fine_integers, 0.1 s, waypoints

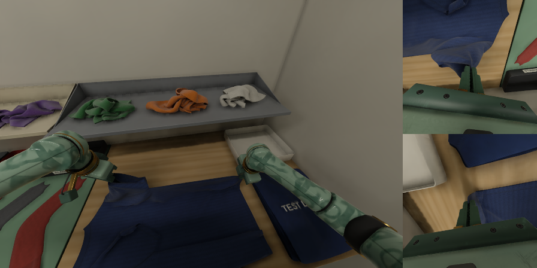R 483 -185 93, 28 5 -96, -94 -19 -28, 3. L 396 327 212, 25 4 -97, 16 98 9, 3. Base. Head 0 40. Camera 133 0 640, 76 0 -64, 0 -100 0
48316,-18486,9313,-22521,18497,-2716,314,39618,32704,21240,2510,28820,950,340,0,0,0,-8,6994

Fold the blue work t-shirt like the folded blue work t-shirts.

46815,-18985,8813,-22324,18345,-2907,584,37618,32706,20740,5942,29107,914,581,15,-6,-1,-41,6997
